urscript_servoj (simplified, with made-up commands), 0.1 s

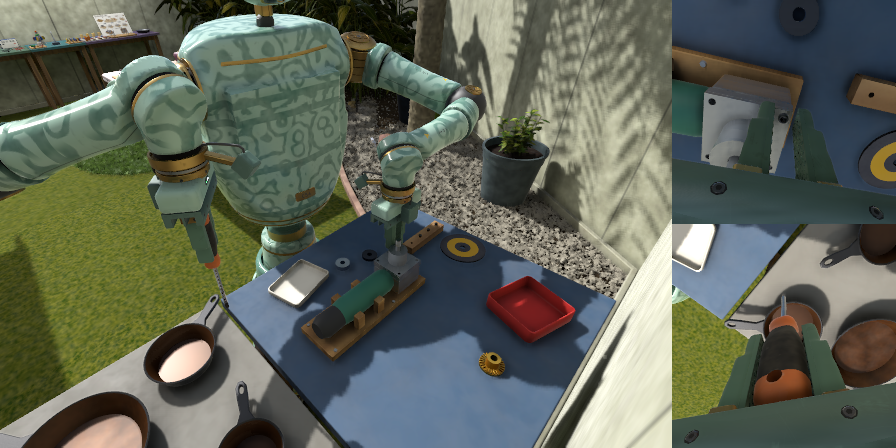R joints 91 65 -69 120 146 -135 -136, 399 -308 271, -1 -3 -100, 88 -47 1, 30. L joints 78 26 -89 109 106 -107 123, 406 73 88, 0 0 -100, -12 99 0, 17. Torso joints 345. Base. Camera 839 -375 585, -67 45 -58, 59 81 -5
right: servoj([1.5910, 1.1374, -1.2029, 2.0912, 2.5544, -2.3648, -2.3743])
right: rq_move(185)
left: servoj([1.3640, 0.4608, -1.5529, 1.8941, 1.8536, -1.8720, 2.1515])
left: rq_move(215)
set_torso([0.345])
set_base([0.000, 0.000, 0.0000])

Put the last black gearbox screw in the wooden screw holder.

right: rq_move(255)
left: servoj([1.3555, 0.4630, -1.5539, 1.8923, 1.8416, -1.8664, 2.1447])
set_base([0.000, 0.000, -0.0001])
